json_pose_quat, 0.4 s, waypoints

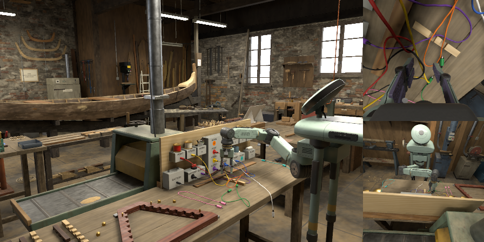R 638 168 97, 1 0 -100, -85 -52 -1, 45. Base. Camera -392 1554 698, 71 -68 -16, -70 -72 -2
{"arm": {"position": [0.638, 0.168, 0.097], "rotation": [0.003, -0.872, 0.489, -0.002], "gripper": 0.045}, "base": [0.000, 0.000, 0.000]}

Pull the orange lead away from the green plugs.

{"arm": {"position": [0.638, 0.167, 0.054], "rotation": [0.001, -0.867, 0.498, -0.001]}}
